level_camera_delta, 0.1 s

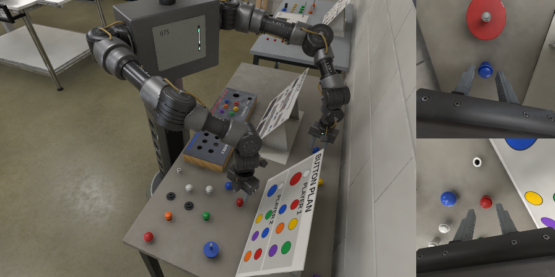R 115 834 540, 0 100 0, 69 0 -72, 40. L 493 868 812, 0 100 0, -80 0 60, 40. Base. Camera 907, -1 70 71, 100 1 0

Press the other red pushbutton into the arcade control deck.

R500500500 L500500499500500500460
